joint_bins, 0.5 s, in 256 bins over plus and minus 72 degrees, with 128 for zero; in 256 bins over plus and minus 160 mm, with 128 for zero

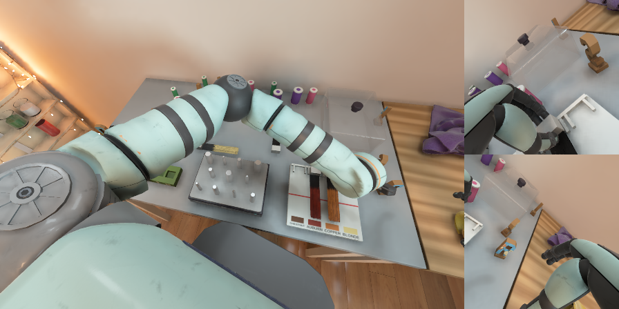R joints 10 65 6 140 86 -107 79, 391 -317 956, 0 0 -100, 100 0 0, 81, tips 13 -10 103, 18 89 104, 3 90 105. L joints 88 12 -89 90 74 -104 155, 460 -103 844, 5 -13 -99, -96 -26 -1, 17, tips 12 -24 104, 18 -54 105, 3 -54 105. Torso joints 234. Base. Head 28 52. Camera 127 33 1343, 43 29 -86, 47 -88 -7

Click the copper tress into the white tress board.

128 128 128 128 128 128 128 255 128 128 128 128 128 128 128 128 128 128 126 127 125 130 126 127 9 128 128 128 128 128 128 128 128 128 128 128 128 128 128 128
